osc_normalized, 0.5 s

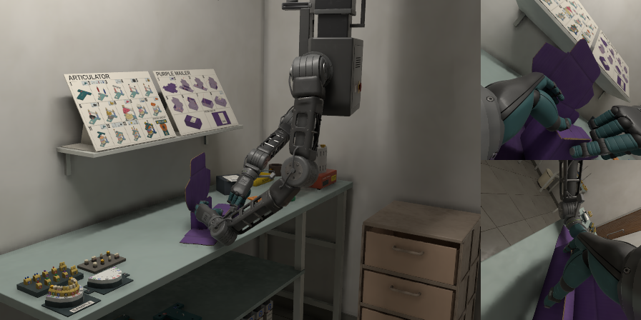R 349 76 64, 34 -2 -94, 5 100 0, 72, tips 15 -12 123, 15 106 124, 6 44 74, -10 40 66. L 421 142 85, 11 -99 -11, -95 -7 -32, 42, tips 15 -19 124, 21 -76 125, 4 -75 125, -12 -76 121. Base. Camera -300 1972 671, 31 -93 -20, -95 -32 0

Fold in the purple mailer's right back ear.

[-0.023, -0.145, 0.266, 0.076, 0.166, -0.199, 0.04, 0.001, 0.118, -0.018, 0.000, -0.116, -0.013, 0.000, 0.000, 0.000, 0.000, 0.000, 0.000, 0.000, 0.000, 0.000, 0.000, 0.000, 0.000, 0.04, -0.008, -0.001, -0.004, 0.000, 0.000, 0.000, 0.000, 0.000, 0.000, 0.000, 0.000, 0.000, 0.000, 0.000, 0.000]
